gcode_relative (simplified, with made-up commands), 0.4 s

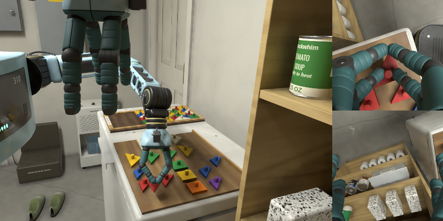R 406 -268 398, 0 0 -100, 0 100 0, 112, tips 19 -66 131, 19 66 131, -19 66 131, -19 -66 131. L 472 7 78, 0 -42 -91, -100 -1 0, 0, tips 19 7 130, 19 -7 131, -19 -11 132, -19 13 131. Base. Camera 474 -575 473, 4 95 -32, 100 -3 2

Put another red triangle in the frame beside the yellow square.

T2 G91 G1 X-9.6 Y82.1 Z13.9 A0.1 B-0.1 C21.4 S0.0
